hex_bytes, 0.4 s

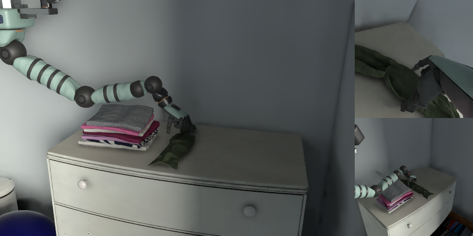R 13 553 1430, 0 100 0, 96 0 -28, 59, tips 15 -3 124, 25 99 125, 5 44 74, -11 40 66, -27 37 59. Base. Camera 1447, 0 32 95, 100 -1 0

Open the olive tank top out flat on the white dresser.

9997F869971D8757A87E480184F7F77FE7AA7FC8007FC80F8037FD80C8047FB816800800800
